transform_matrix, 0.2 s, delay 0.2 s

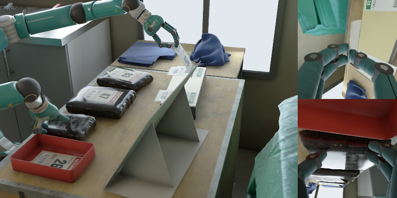R 564 -105 59, -8 52 -85, -97 -25 -6, 70, tips 0 -44 145, 12 43 146, -12 43 146. L 823 373 230, 74 11 -67, -66 -11 -75, 0, tips 0 8 145, 12 -4 146, -12 -4 146. Base. Camera 1290 -990 713, -35 82 -45, 92 38 -3
right matrix: 0.248 -0.965 -0.080 0.564 -0.818 -0.253 0.517 -0.105 -0.520 -0.063 -0.852 0.059; gripper: 0.070; thumb: 0.000 -0.044 0.145; index: 0.012 0.043 0.146; middle: -0.012 0.043 0.146
left matrix: 0.155 -0.658 0.737 0.823 -0.988 -0.107 0.112 0.373 0.005 -0.745 -0.667 0.230; gripper: 0.000; thumb: 0.000 0.008 0.145; index: 0.012 -0.004 0.146; middle: -0.012 -0.004 0.146
base: 0.000 0.000 0.000

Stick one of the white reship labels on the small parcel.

right matrix: 0.247 -0.965 -0.085 0.563 -0.829 -0.256 0.497 -0.105 -0.502 -0.053 -0.863 0.038; gripper: 0.072; thumb: 0.000 -0.047 0.146; middle: -0.012 0.042 0.149
left matrix: 0.146 -0.677 0.721 0.812 -0.989 -0.100 0.106 0.347 0.000 -0.729 -0.685 0.228; thumb: 0.000 -0.007 0.138; index: 0.012 0.007 0.141; middle: -0.012 0.006 0.141
